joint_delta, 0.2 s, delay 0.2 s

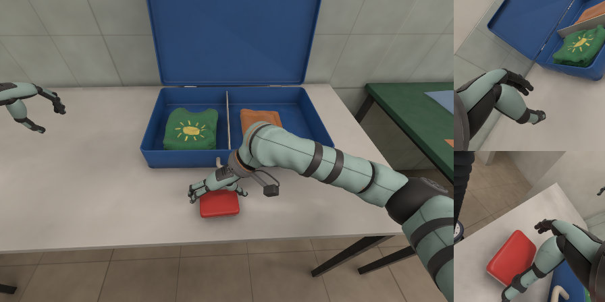R joints 65 40 -52 108 104 -80 -1, 438 -1 54, 0 0 -100, -7 100 0, 81, tips 13 -26 94, 18 105 94, 4 105 95. L joints 63 99 -44 106 106 -52 24, 560 370 219, 17 -3 -98, -93 33 -17, 44, tips 12 -11 104, 18 -67 105, 3 -68 105. Torso joints 175. Base. Head -3 36. Camera 192 -3 508, 66 -4 -75, -5 -100 1

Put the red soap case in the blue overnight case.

R496498499498495503496500t500501500i500499500m500500501 L500500500500500500500501t500500500i500500500m500500500 B500500500
